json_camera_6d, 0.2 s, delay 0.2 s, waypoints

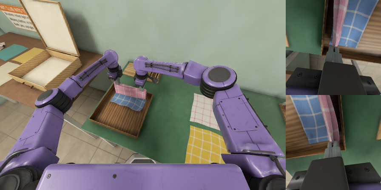R -7 -41 712, 0 57 82, 34 -77 54, 3. L -180 -89 752, -1 58 82, -35 76 -54, 2. Base. Head 0 55. Camera 683, 0 -57 -82
{"right": {"position": [-0.007, -0.041, 0.712], "rotation": [-0.942, -0.278, 0.188, 0.336, -0.773, 0.538], "gripper": 0.003}, "left": {"position": [-0.180, -0.089, 0.752], "rotation": [0.938, 0.288, -0.194, -0.347, 0.764, -0.544], "gripper": 0.002}, "base": [0.000, 0.000, 0.000], "head": [0.000, 0.960]}

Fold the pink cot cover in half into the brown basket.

{"right": {"position": [-0.010, -0.027, 0.718], "rotation": [-0.939, -0.283, 0.195, 0.343, -0.773, 0.534], "gripper": 0.004}, "left": {"position": [-0.183, -0.078, 0.755], "rotation": [0.935, 0.296, -0.196, -0.355, 0.793, -0.495], "gripper": 0.004}, "base": [0.000, 0.000, 0.000], "head": [0.008, 0.958]}
